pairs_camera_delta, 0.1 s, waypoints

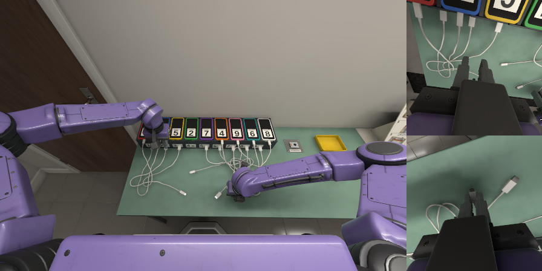R 141 258 675, 1 52 86, -100 -7 5, 11. L -183 42 685, 0 58 81, 100 1 -1, 22. Base. Head 0 55. Camera 1537, 0 -57 -82

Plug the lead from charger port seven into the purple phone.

R: position x=-1 y=-12 z=-20 rotation rx=-2.8 ry=-0.2 rz=+0.1 grip=-11 | L: position x=+0 y=+0 z=+0 rotation rx=+0.2 ry=-0.2 rz=+0.1 | base forward=+0 left=+0 turn_left=+0.0 | head pan=+0.2 tilt=-0.1
